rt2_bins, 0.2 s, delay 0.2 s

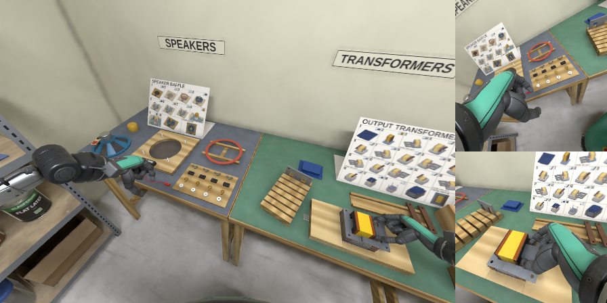R 328 -503 71, 24 57 -79, 92 -38 1, 26, tips 16 19 124, 15 74 125, 6 45 63, -10 43 56, -22 42 51. L 396 244 229, -4 -17 -98, -97 26 -1, 26, tips 15 -18 125, 15 -75 126, 6 -43 74, -10 -40 66, -22 -39 60. Base. Head 0 42. Camera 88 0 649, 74 0 -68, 0 -100 0

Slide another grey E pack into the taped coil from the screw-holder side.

0 127 128 131 128 128 128 185 128 131 128 129 125 128 128 127 137 128 126 136 128 127 134 128 128 128 128 128 128 186 128 128 128 128 128 128 128 128 128 128 128 128 128 128 128 128 128 128 128 128
